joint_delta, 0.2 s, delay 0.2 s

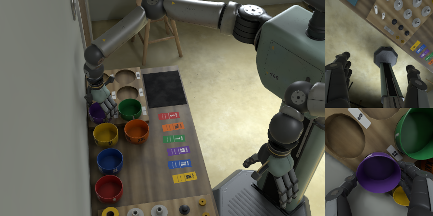R joints 96 63 -123 67 -64 13 -11, 520 -577 874, 0 1 -100, -29 96 1, 92, tips 0 -56 145, 23 50 147, 0 54 146, -23 50 147. L joints 144 36 -122 118 -72 38 -104, 448 185 1183, 0 0 -100, 0 -100 0, 126, tips 0 76 145, 23 -74 147, 0 -74 147, -23 -74 147. Torso joints 779. Base. Camera 1073 473 2172, -43 -51 -74, -76 65 0

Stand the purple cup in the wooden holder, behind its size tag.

R493497501495505501499485t500511500i500495500m500489500r500496500 L499498500498500500500500 B500500500
